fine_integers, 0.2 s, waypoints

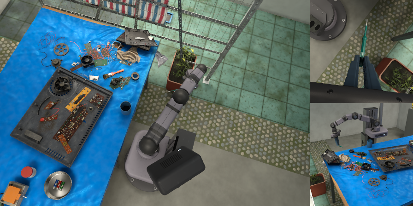R -48 -510 678, 20 11 -97, 49 -87 0, 11. Camera 54 206 2151, 4 -35 -94, -95 -30 7
-4835,-51017,67810,-29601,-7836,-3481,1135

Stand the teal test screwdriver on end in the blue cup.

-4848,-51019,71070,-29498,-7951,-3628,796
